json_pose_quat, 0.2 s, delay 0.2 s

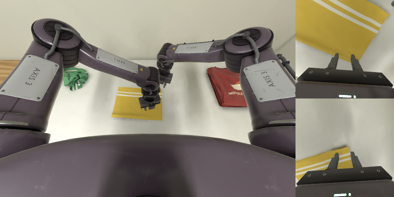R 564 -92 876, 4 0 -100, -29 -96 -2, 38. L 390 -9 883, 1 0 -100, 29 -96 0, 39. Base. Head 0 62. Camera 122 0 1512, 47 0 -88, 0 -100 0
{"right": {"position": [0.564, -0.092, 0.876], "rotation": [0.005, -0.989, 0.149, -0.020], "gripper": 0.038}, "left": {"position": [0.390, -0.009, 0.883], "rotation": [0.002, -0.989, -0.145, -0.004], "gripper": 0.039}, "base": [0.000, 0.000, 0.000], "head": [0.001, 1.081]}

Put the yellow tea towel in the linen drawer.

{"right": {"position": [0.556, -0.092, 0.866], "rotation": [0.003, -0.999, 0.036, -0.007], "gripper": 0.042}, "left": {"position": [0.369, -0.064, 0.866], "rotation": [0.003, -0.999, -0.032, -0.001], "gripper": 0.042}}
